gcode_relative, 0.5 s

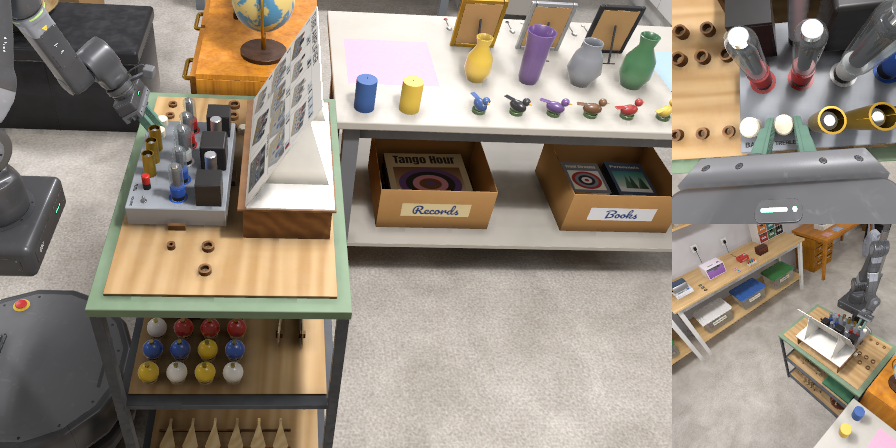R 384 246 85, 52 1 -86, 2 -100 0, 27. Base. Camera 713 -1134 1068, 7 73 -68, 100 -3 7

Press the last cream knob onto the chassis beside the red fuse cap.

G91 G1 X0.3 Y-0.3 Z1.6 A0.0 B0.3 C0.0 S41.6
